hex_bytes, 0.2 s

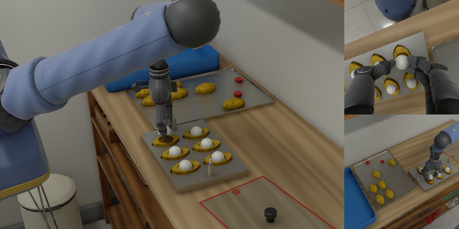R -80 878 1570, 1 100 1, 5 -1 100, 26, tips 0 -26 177, 15 23 178, -15 23 178. Base. Camera 958, -3 47 88, 100 6 0

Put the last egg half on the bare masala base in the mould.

7FB805816800800800EC2800800800800800800800800800800800800
